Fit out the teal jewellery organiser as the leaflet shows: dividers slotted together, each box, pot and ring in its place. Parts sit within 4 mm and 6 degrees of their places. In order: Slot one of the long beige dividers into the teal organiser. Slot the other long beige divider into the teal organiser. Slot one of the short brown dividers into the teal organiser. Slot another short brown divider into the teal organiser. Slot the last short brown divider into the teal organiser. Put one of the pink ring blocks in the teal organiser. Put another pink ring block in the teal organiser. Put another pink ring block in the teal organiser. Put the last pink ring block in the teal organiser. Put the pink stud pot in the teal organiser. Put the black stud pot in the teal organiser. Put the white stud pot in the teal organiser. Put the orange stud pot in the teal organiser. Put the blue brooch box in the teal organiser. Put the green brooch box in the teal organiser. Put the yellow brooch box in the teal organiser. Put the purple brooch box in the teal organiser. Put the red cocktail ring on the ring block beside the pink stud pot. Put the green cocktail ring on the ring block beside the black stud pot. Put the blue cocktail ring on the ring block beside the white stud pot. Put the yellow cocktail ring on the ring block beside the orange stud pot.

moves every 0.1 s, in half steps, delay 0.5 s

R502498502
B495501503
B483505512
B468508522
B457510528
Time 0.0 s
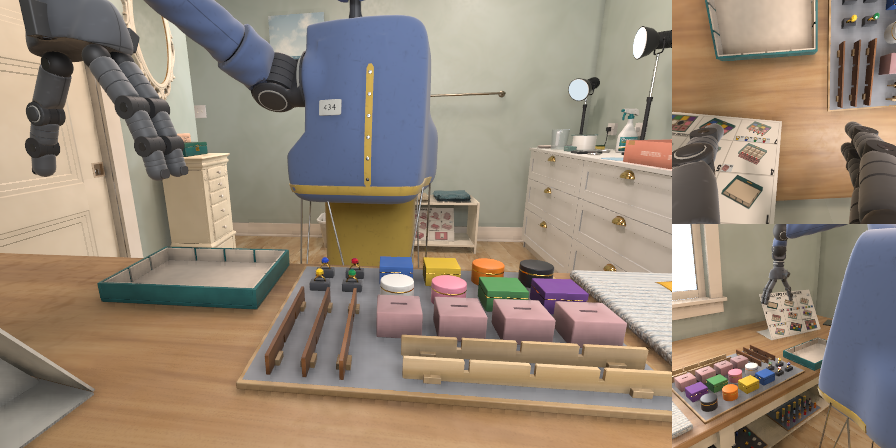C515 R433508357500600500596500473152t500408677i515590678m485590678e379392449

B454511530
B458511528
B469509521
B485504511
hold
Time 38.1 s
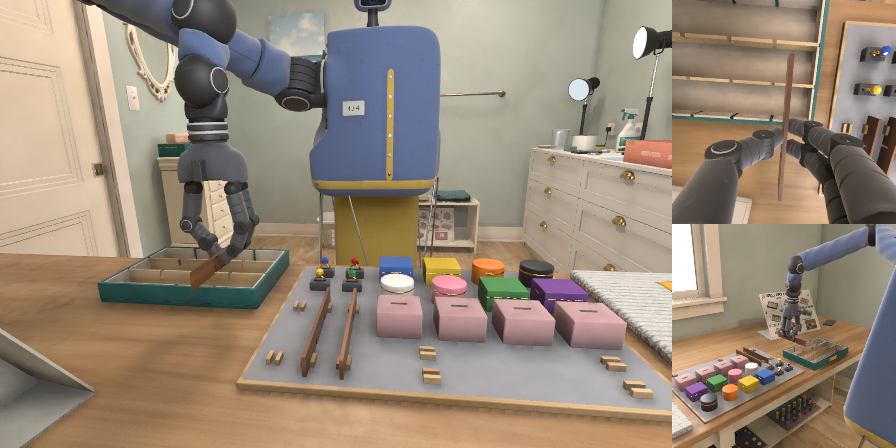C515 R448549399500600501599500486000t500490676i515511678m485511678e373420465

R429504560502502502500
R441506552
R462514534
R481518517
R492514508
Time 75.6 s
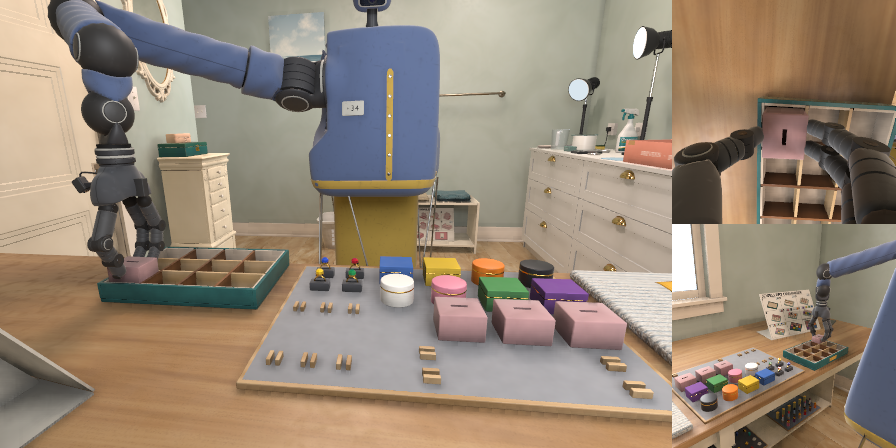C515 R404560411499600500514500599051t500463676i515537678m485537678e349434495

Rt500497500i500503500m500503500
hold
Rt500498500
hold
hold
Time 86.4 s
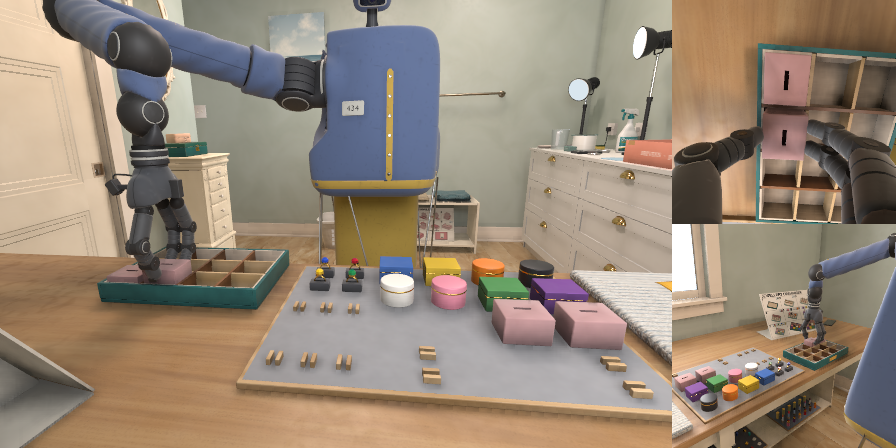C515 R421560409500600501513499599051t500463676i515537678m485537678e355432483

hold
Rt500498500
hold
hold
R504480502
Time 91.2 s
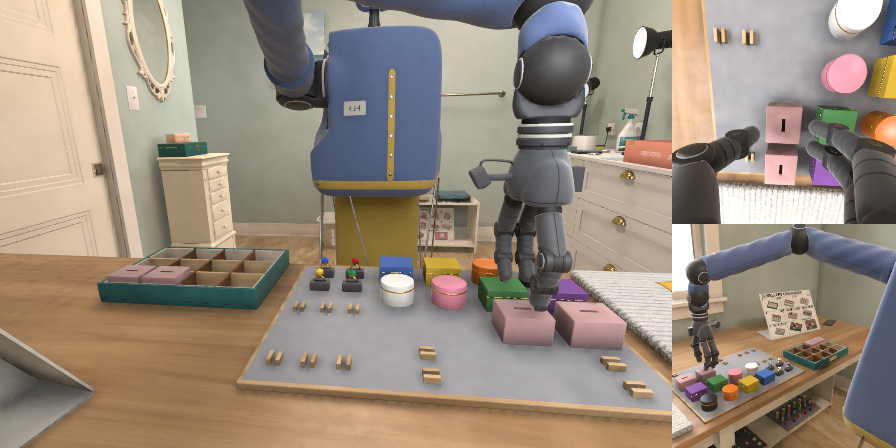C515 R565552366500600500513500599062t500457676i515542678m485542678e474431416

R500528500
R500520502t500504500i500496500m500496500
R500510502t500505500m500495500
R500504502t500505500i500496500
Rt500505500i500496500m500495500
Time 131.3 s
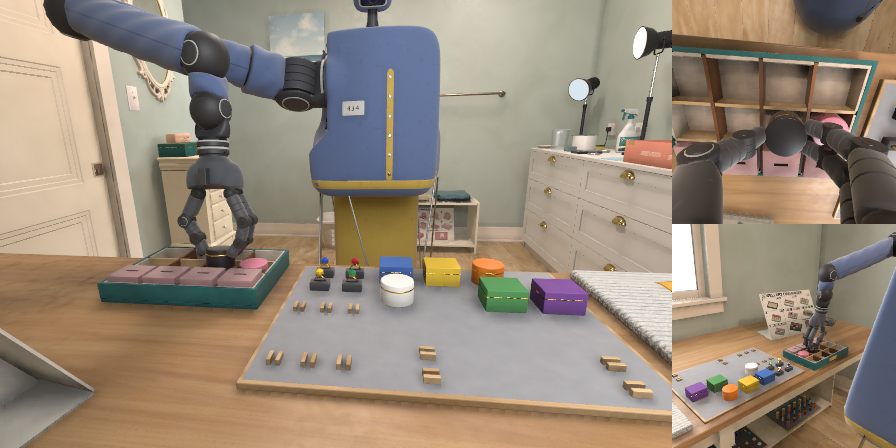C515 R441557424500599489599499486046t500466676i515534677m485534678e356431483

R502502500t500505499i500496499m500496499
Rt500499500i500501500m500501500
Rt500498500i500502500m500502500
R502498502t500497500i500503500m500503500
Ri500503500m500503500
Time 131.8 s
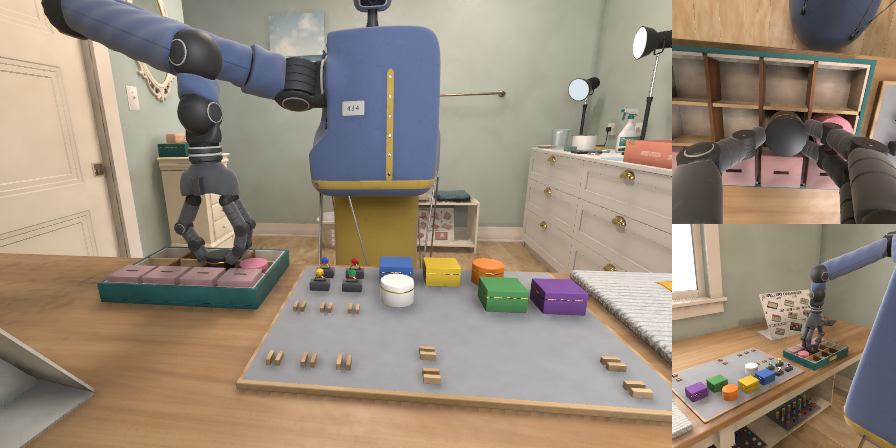C515 R441559422501600500599499486046t500466676i515534677m485534678e358432479

Rt500498500
Rt500498500m500502500
Rt500498500
hold
hold
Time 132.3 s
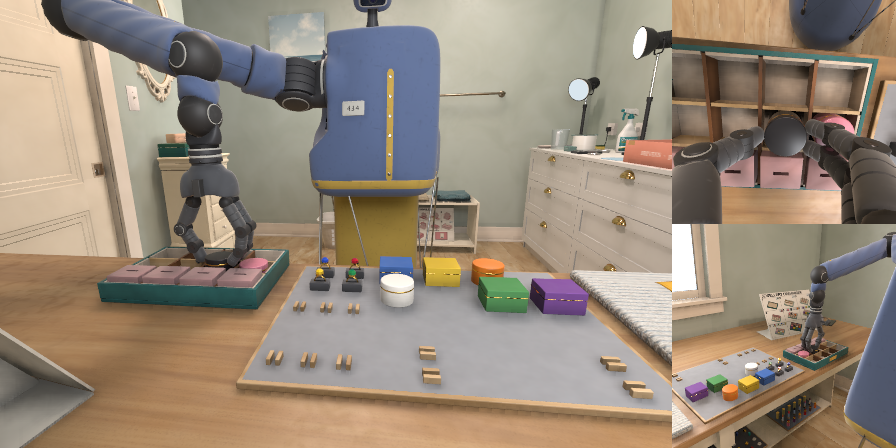C515 R441560422501600500599499486053t500462676i515538677m485537678e358432479

R504480502
R510464499t500498500i500501500m500501500e504480504
R535462490e519474483
R563470482e539476456
R585482475
R594492470
R598498470e574496422
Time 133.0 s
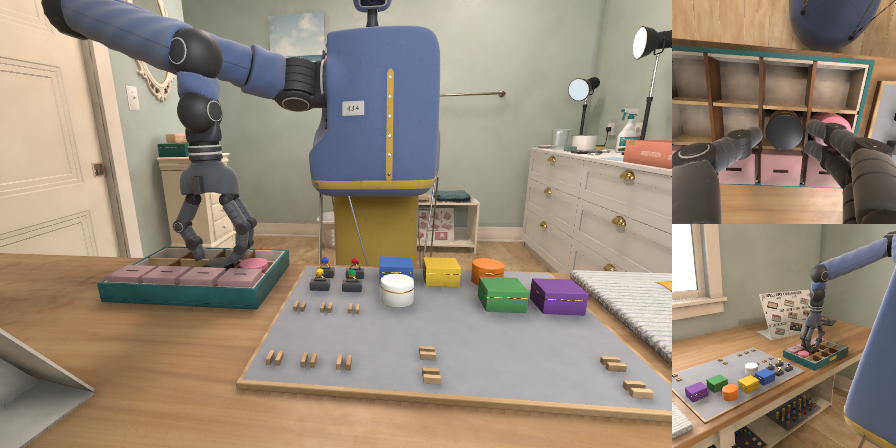C515 R442556422501600499599498486057t500460676i515539677m485539678e358429479

R599500472500500500500e576494425
R601498472e576496429
R599498472e578504433
R598498470e577502439
R598498470
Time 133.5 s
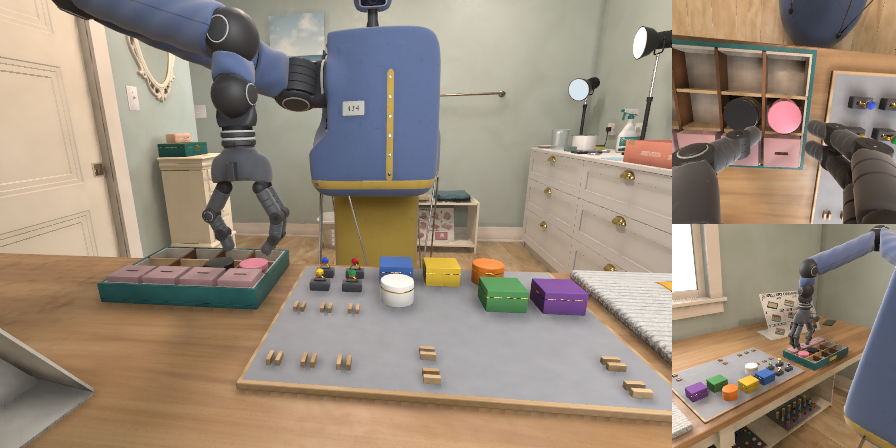C515 R464552414501600500599499486059t500458676i515539677m485540678e375424461

R598496470500500500500
R598498470
R599500472e585506453
R597498472e584502459
R585498475
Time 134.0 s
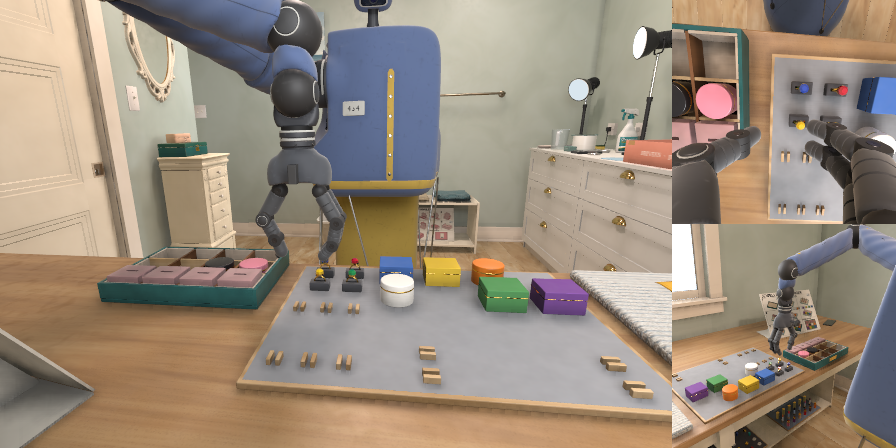C515 R491553405500600500599500486059t500458676i515539677m485540678e398423442

R571498480
R551498487
R536498492
R522498495
R512498497
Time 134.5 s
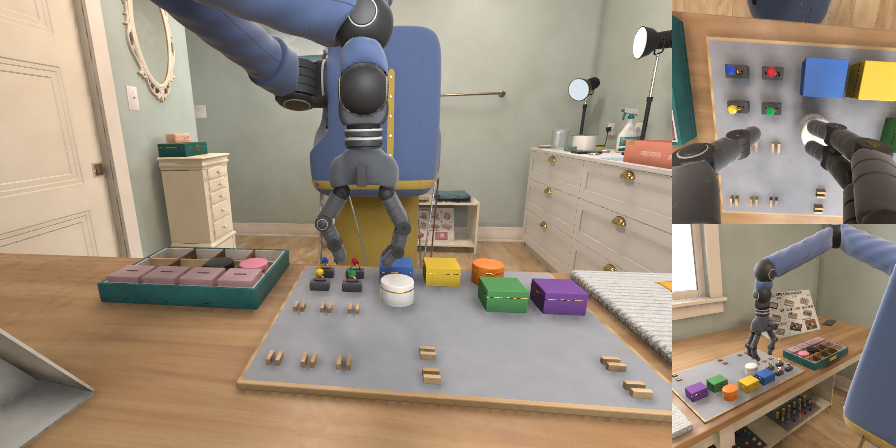C515 R516553397500600501599500486059t500458676i515539677m485540678e422424429

R508498500
hold
hold
hold
hold
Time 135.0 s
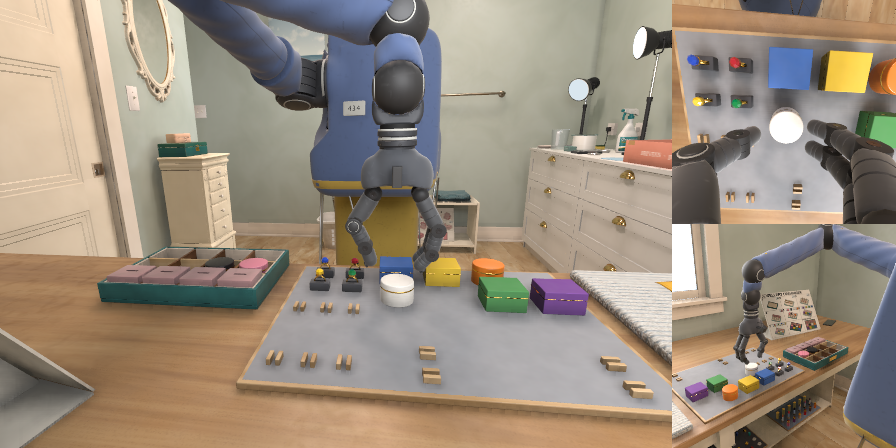C515 R525553394500600500599500486059t500458676i515539677m485540678e430425425

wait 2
R502508502
R502520500e508508496
R502530500e510514493
R502530500e506524492
R500528502e502526492
R500520502t500503500i500497500m500496500e502520494
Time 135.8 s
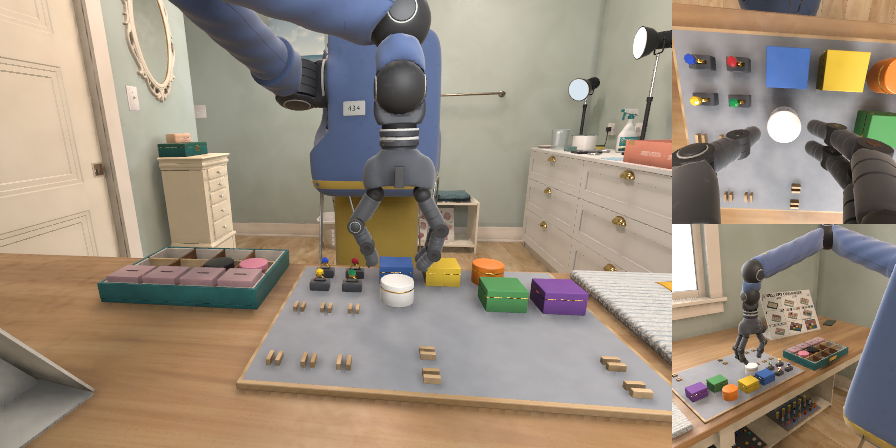C515 R526554394500600500599500486059t500458676i515539677m485540678e430426425

R502510502t500504500i500496500m500495500e502514496
R502502502e502508498
Rt500504500i500496500m500495500e502506498
Rt500504500i500496500m500495500
Rt500499500m500500501
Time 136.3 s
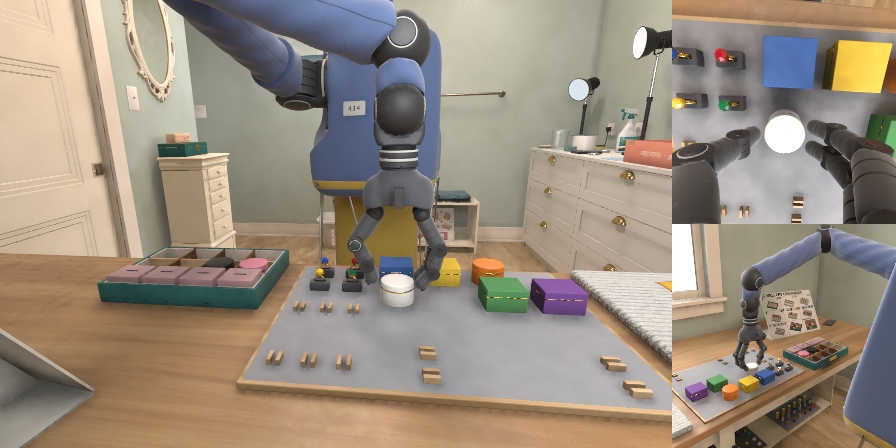C515 R525562394500600500599500486058t500459676i515539677m485539678e431430423

R502494500t500503500i500498500m500498500
R502480502t500512498i500493499m500491498
R502460502500500502500t500521495i500487497m500485496
R498436502t500521494i500484496m500483495
R490422507t500522493i500482496m500481495
R459438516498500500500
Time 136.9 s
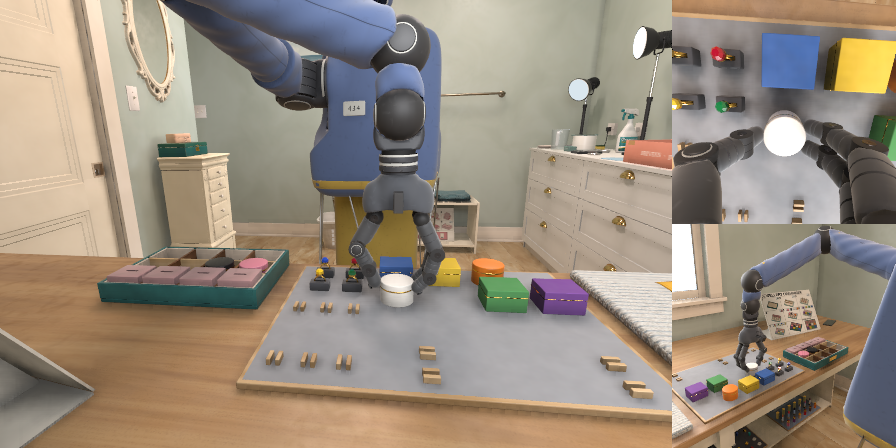C515 R525562394500600500599500486050t500462676i515534678m485534679e431430423

R423466527496500500500e424474539
R404486530496500500500e410484543
R400496532e407496546
R400502532496500502500e407504548
R402500534e411504551
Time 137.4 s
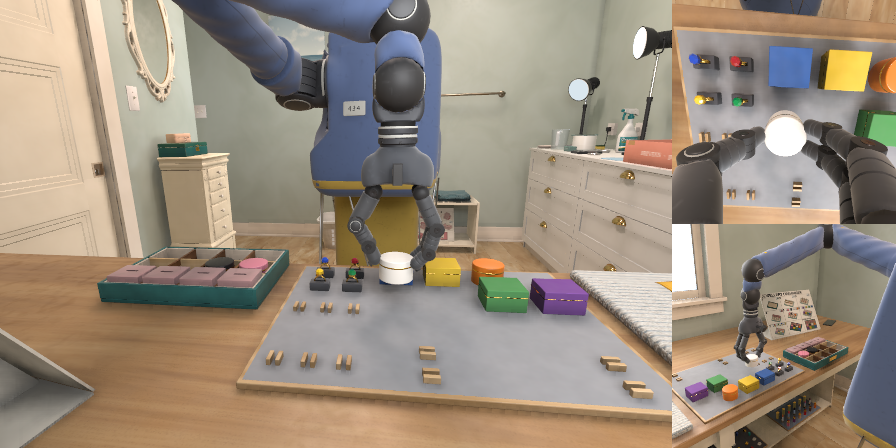C515 R524550394500600500599500486046t500465676i515534678m485533678e429423426

R402500534496500502500e409504557
R400500534496500502500e406508564
R400500532496500502500e408510568
R400500532496500502500e412512571
R400500534496500502500e412514577
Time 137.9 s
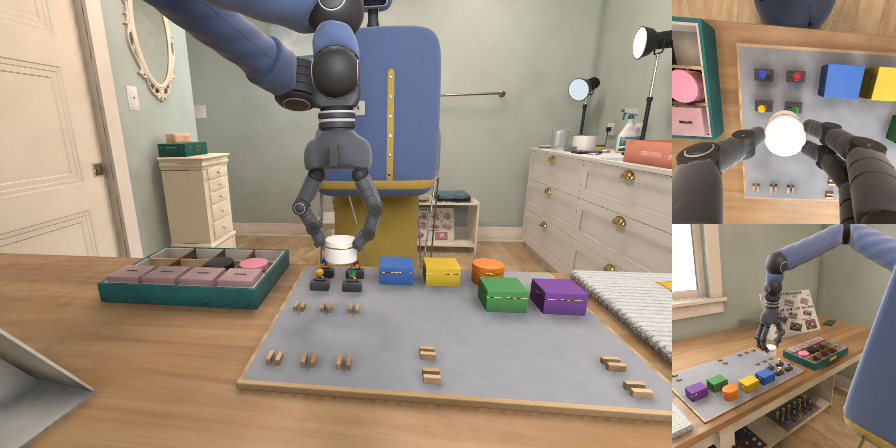C515 R496546403500600495599500486045t500465676i515533678m485533678e400418442

R400500534e415516583
R402500532496500502500e415520589
R402500534496500502500e419524593
R400500532496502502500e424528597
R402500532496502502500e428532600
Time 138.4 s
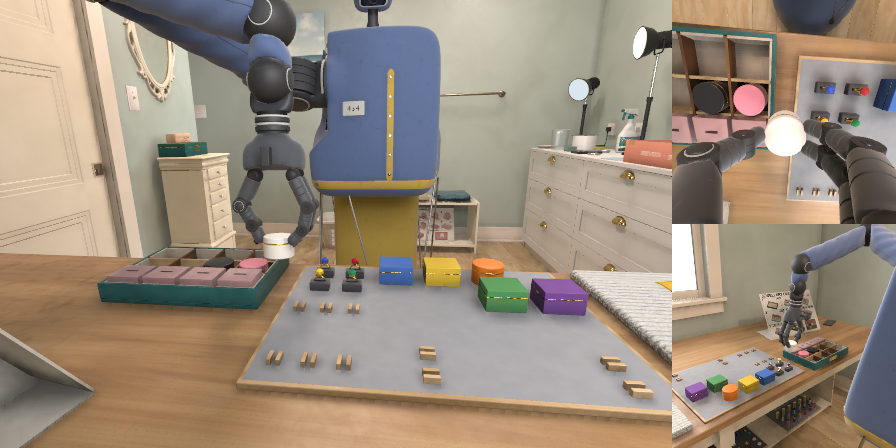C515 R468547412499600491599500486045t500465676i515533678m485533678e375421462

R412502529496500502500e437534594
R425506526e449534581
R451512517498500502500e467528554
R473518510e482522529
R488514505
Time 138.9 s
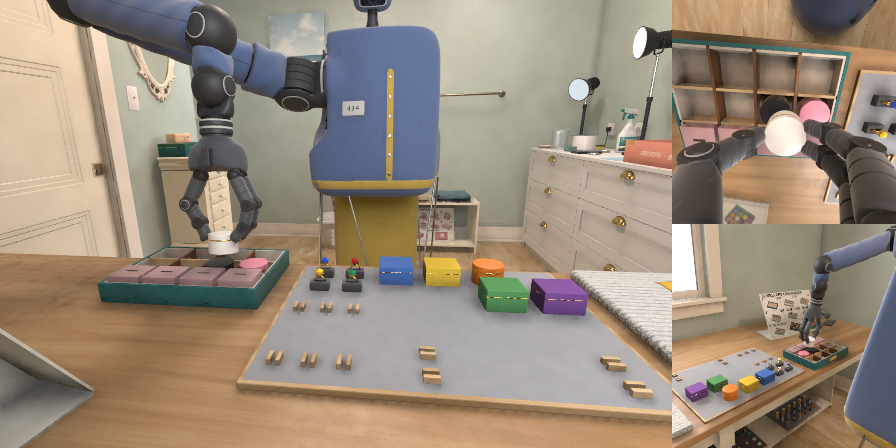C515 R439548421499599487599500486045t500465676i515533678m485533678e353427489

R498508502
R502504502
R502502502
hold
hold
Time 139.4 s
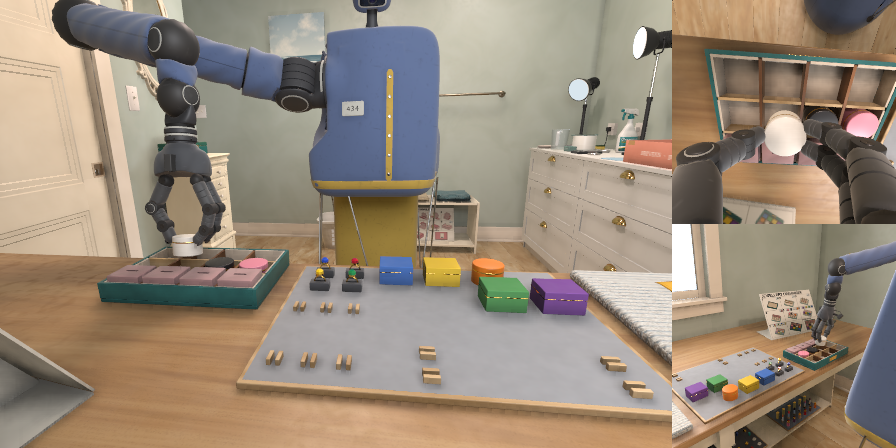C515 R424551426498599486599500486045t500465676i515533678m485533678e346433502

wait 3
R502502500
R502510498
R502514500
R502512502
R502506506
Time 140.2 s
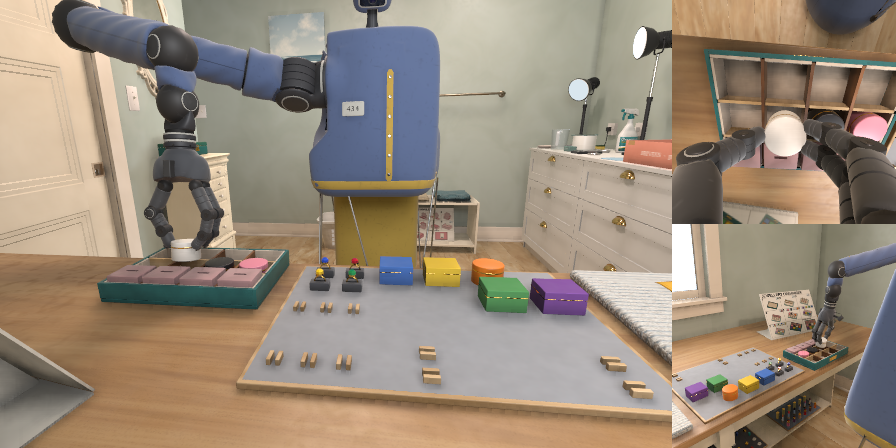C515 R424553426498599486599500486045t500465676i515533678m485533678e346434502

R502502508504500500500
R502500502510500499500
R502502494516500497500i500482495m500483496
R502504492518500497500
R502504492514500499500
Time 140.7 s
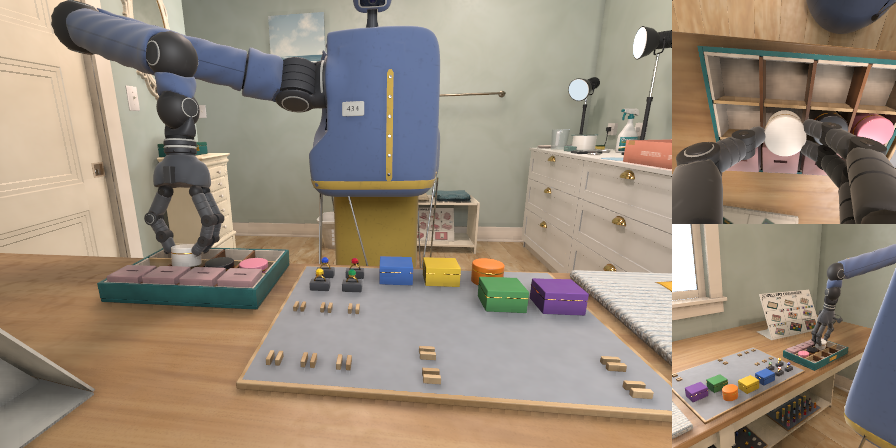C515 R424556426498599486599500486045t500465676i515533678m485533678e346436501

R502506496508500500500e511494481
R502506500t500516495i500486496m500487497e504502492
R500502500t500506499i500495499m500495499e498506500
Rt500499500i500501500m500501500
Rt500498500i500502500m500502500
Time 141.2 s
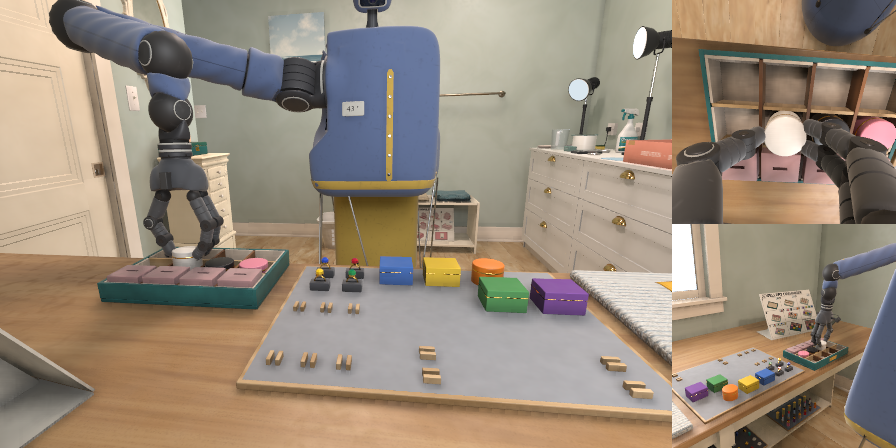C515 R424558425500600497599500486045t500465676i515533678m485533678e349434494

Rt500497500i500503500m500503500
Rt500497500i500504500m500504500
Rt500497500
Rt500498500m500503500
hold
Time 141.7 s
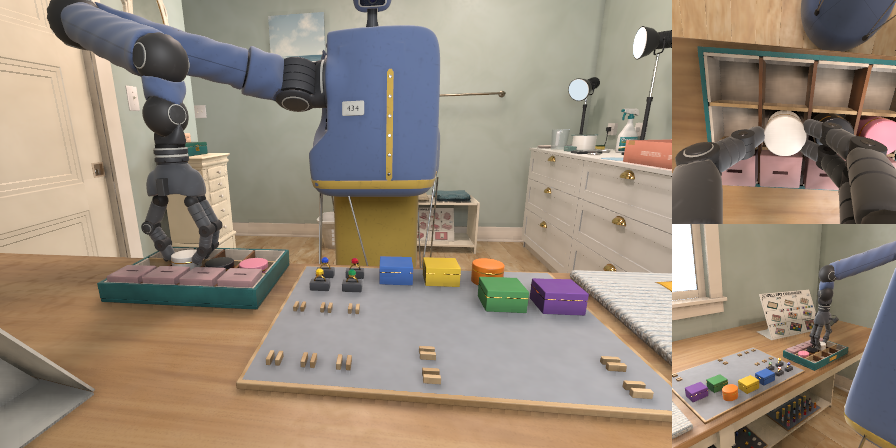C515 R423559425500600500599500486049t500463677i515535678m485534678e350434493

Ri500501500
hold
hold
R506480502
R516462501500498500500t500499500i500501500m500501500
R544462499500494502500
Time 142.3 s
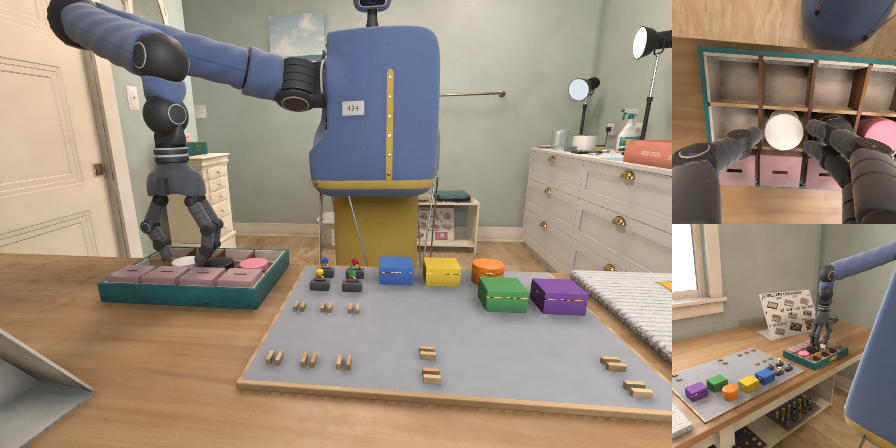C515 R424559424500600500599500486057t500459676i515539678m485539678e350434493

R576472496500492502500e537474446
R600486492500488500500e552476427
R608494492500486500500e557482420
R610498492500488500500e561488418
R610498494500488498500e565490420
R610498493500486498500e569494422
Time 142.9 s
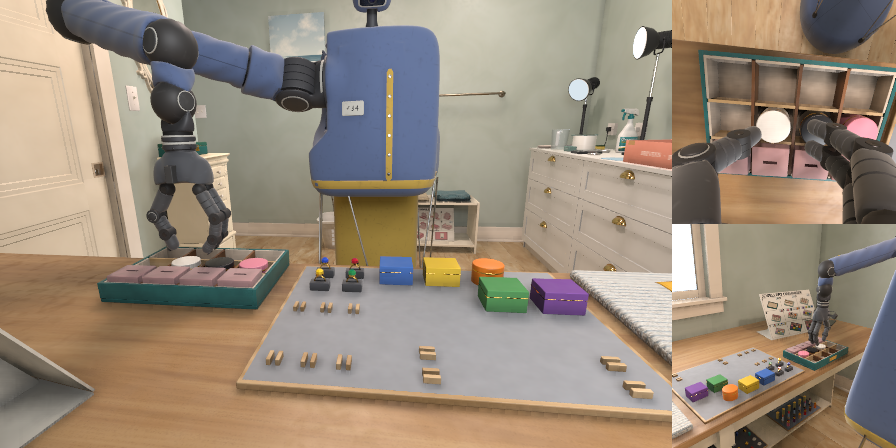C515 R433553424499600499599500490059t500459676i515540678m485540678e354429487

R610498493500486498500e572494426
R612500493500488498500e576496427
R610498493500488498500e580496431
R610496493500486498500e582498435
R610498493500486498500e585500439
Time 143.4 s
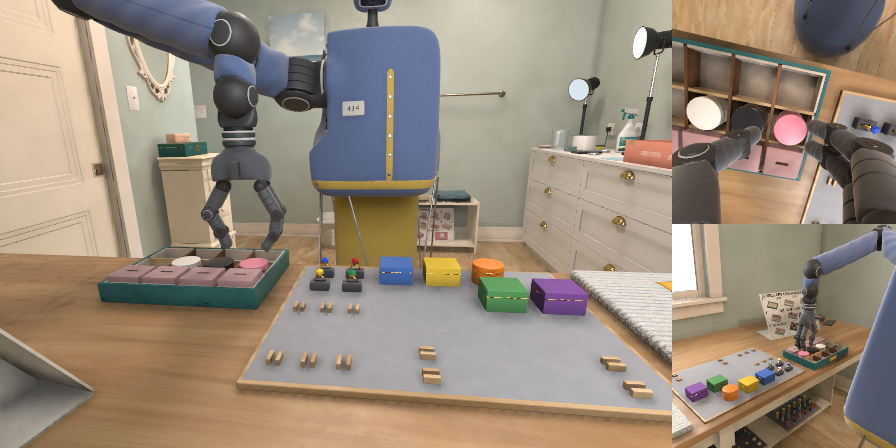C515 R462552421499600499600501503059t500459676i515540678m485540678e373423463

R610498493500488500500
R610498493500488500500
R610498491500486498500e589504451
R610498493500486498500e592502456
R610498493500488498500e594506460
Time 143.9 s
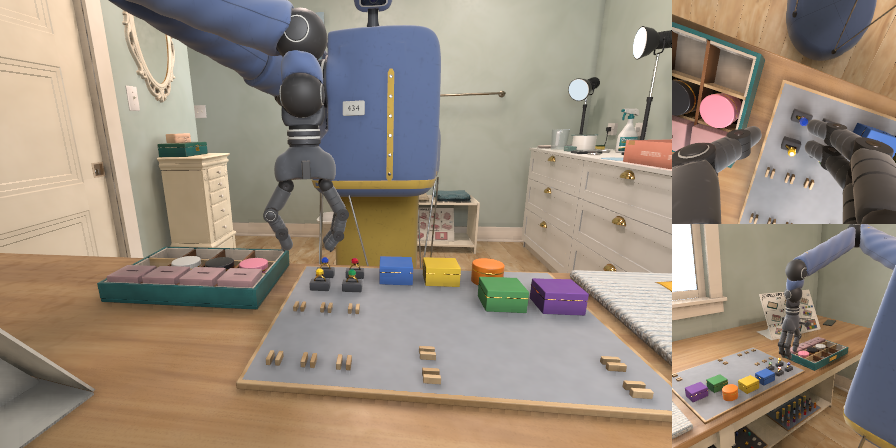C515 R492553418499600500599501515059t500459676i515540678m485540678e398421442

R610498493500488498500e594506464
R610498491498486498500
R610498491498486500500
R610498493500488500500e599508476
R608498494500488498500e595508482
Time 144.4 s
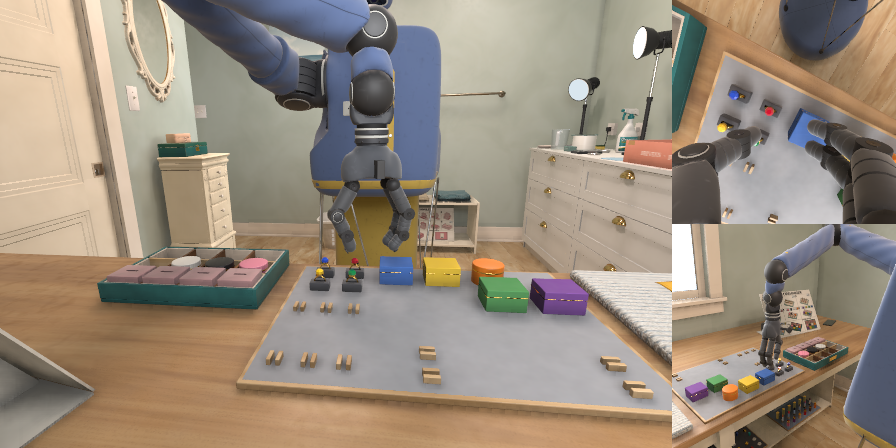C515 R523553415499600500596501527059t500459676i515540678m485540678e426421428

R600500494498488498500e587508487
R590500495498490498500e580508489
R570498498500492498500
R548498499500494500500
R528498498
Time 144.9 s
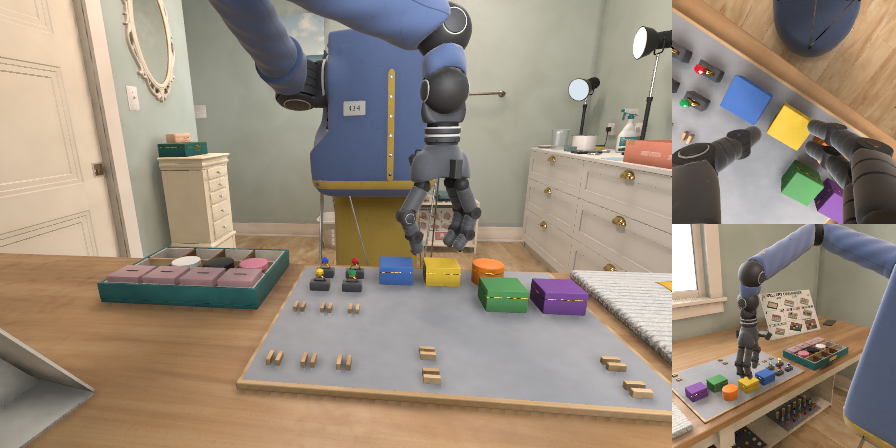C515 R552553412499600500592500539059t500459676i515540678m485540678e454422421

R516498499498498498500
R510498501
R506498502
R504498502500500500500
hold
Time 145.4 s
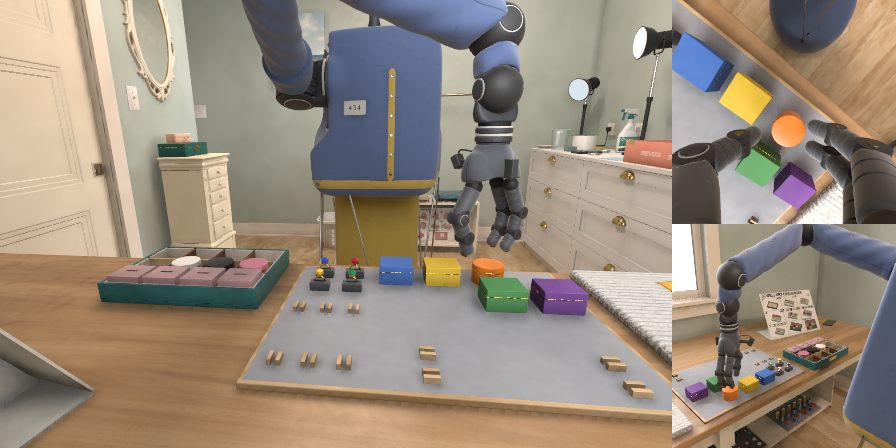C515 R569553411499600500589501545059t500459676i515540678m485540678e471423419

hold
hold
hold
hold
hold
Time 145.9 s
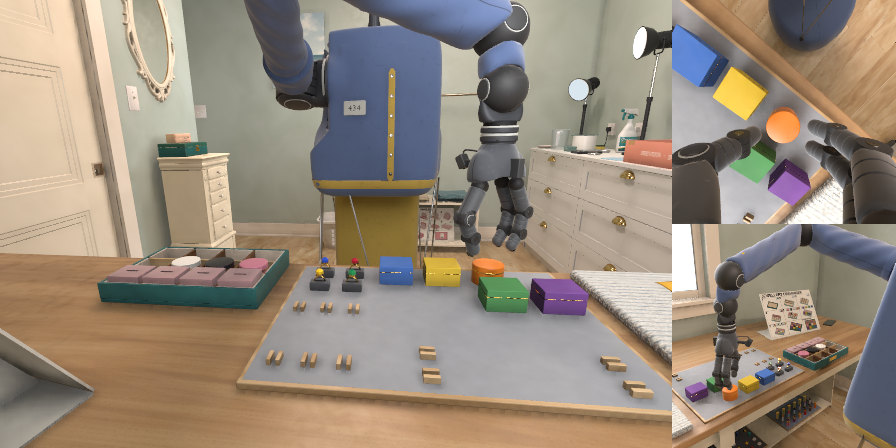C515 R571553411500600500589500546059t500459676i515540678m485540678e471423419

hold
R500498500
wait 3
R502510500
R500522498
R500530498
R502532500
R502528502
R500520502t500504500i500496500m500495500
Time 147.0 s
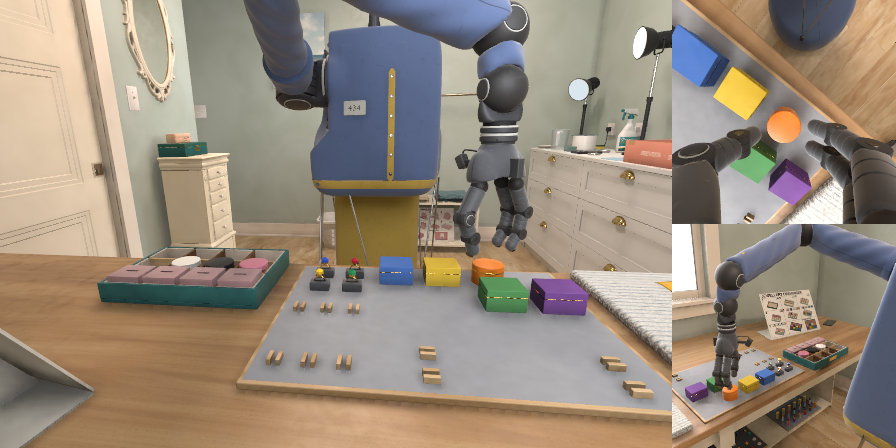C515 R570553410500600500589500546059t500459676i515540678m485540678e471424418

R500512502t500505500i500495500
Rt500505500i500495500m500495500
Rt500505500i500495500m500494500
Rt500500501i500499500
Rt500503499i500497499m500497499
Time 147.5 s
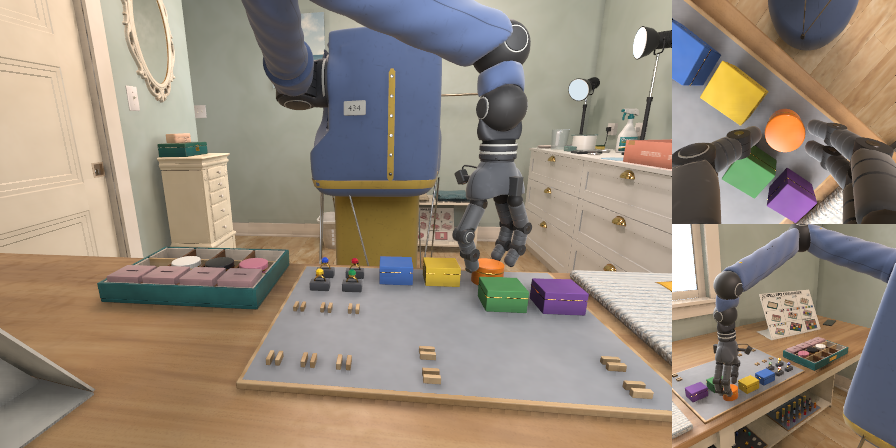C515 R570561410500600500589500546059t500459676i515540678m485540678e472430417

R502496502t500512497i500491498m500492498
R502480502t500521494i500486497m500486496e500486504
R500460502t500522493i500484496m500484495e496472508
R498436502t500522493i500483496m500483495e489460513
R490422503e479454515
R456436505500504500500e447462515
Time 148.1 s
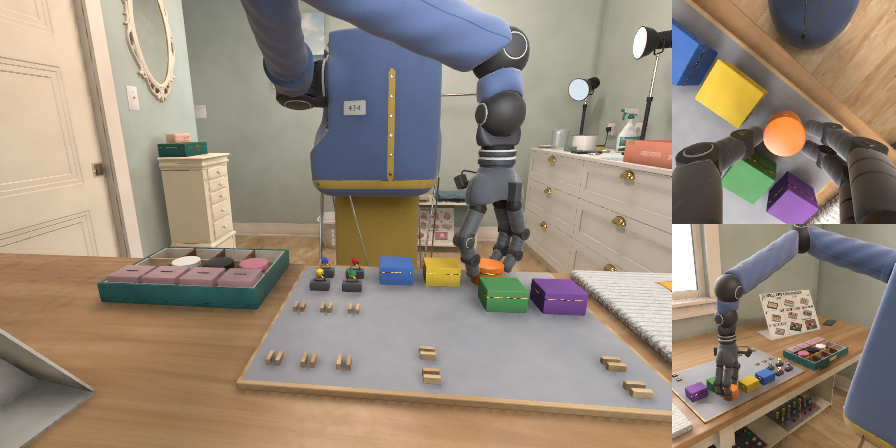C515 R570563410500600500589500546049t500463677i515535678m485534678e472430417

R420464509500510500500e415478513
R401486512498512498500e399492512
R395496512498510500500e395498514
R395500512498510500500e397502518
R397500514498512500500e397500524
